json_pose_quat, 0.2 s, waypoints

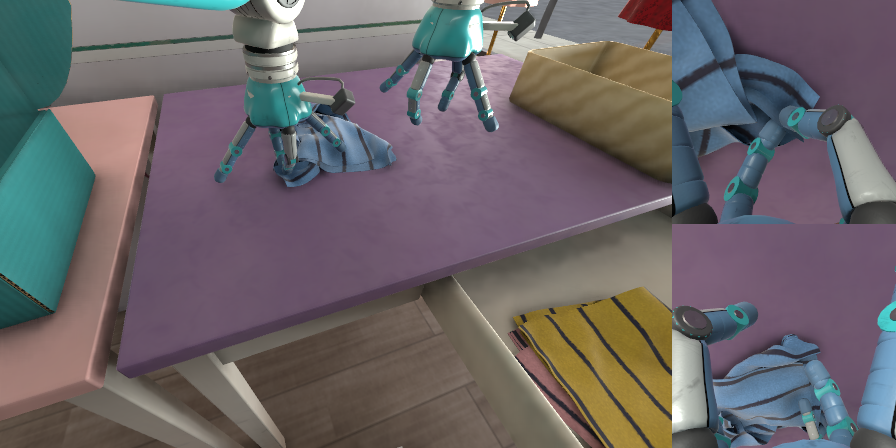R 546 -246 881, -1 1 -100, -51 86 1, 52, tips 0 -33 123, 92 0 112, 0 32 123, -92 0 112. L 530 -20 824, 0 1 -100, -97 -24 0, 0, tips 0 5 122, 92 0 112, 0 -7 122, -92 0 112. Base. Head -12 45. Camera 156 -17 1067, 69 -15 -71, -21 -98 0
{"right": {"position": [0.546, -0.246, 0.881], "rotation": [0.002, 0.262, -0.965, -0.003], "gripper": 0.052, "thumb": [0.000, -0.033, 0.123], "index": [0.092, 0.000, 0.112], "middle": [0.000, 0.032, 0.123], "ring": [-0.092, 0.000, 0.112]}, "left": {"position": [0.530, -0.020, 0.824], "rotation": [0.004, -0.789, 0.615, 0.002], "gripper": 0.000, "thumb": [0.000, 0.005, 0.122], "index": [0.092, 0.000, 0.112], "middle": [0.000, -0.007, 0.122], "ring": [-0.092, 0.000, 0.112]}, "base": [0.000, 0.000, 0.000], "head": [-0.211, 0.784]}

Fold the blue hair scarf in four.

{"right": {"position": [0.546, -0.246, 0.880], "gripper": 0.051, "index": [0.095, 0.000, 0.109], "ring": [-0.096, 0.000, 0.108]}, "left": {"position": [0.531, -0.022, 0.834], "thumb": [0.000, -0.002, 0.117], "middle": [0.000, 0.002, 0.116], "ring": [-0.091, 0.000, 0.112]}}
